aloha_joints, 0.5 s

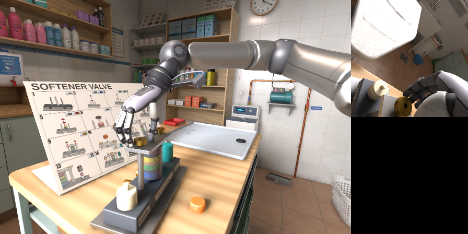R joints 125 52 62 108 -55 -51 -26, 465 -67 153, 0 -1 -100, 34 94 -1, 35, tips 13 16 105, 18 63 105, 4 63 105, -10 63 102. Torso joints 727. Base. Camera 229 191 271, 50 -84 -19, -86 -52 3
[2.177, 0.912, 1.089, 1.886, -0.964, -0.895, -0.460, 0.43, 0.013, 0.016, 0.105, 0.018, 0.063, 0.105, 0.004, 0.063, 0.105, -0.010, 0.063, 0.102, 0.727, 0.000, 0.000, 0.000]

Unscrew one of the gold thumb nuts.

[2.526, 0.736, 0.790, 2.157, -1.622, -0.817, 1.100, 0.44, 0.012, 0.015, 0.105, 0.018, 0.063, 0.105, 0.004, 0.064, 0.105, -0.010, 0.063, 0.102, 0.727, 0.000, 0.000, 0.000]
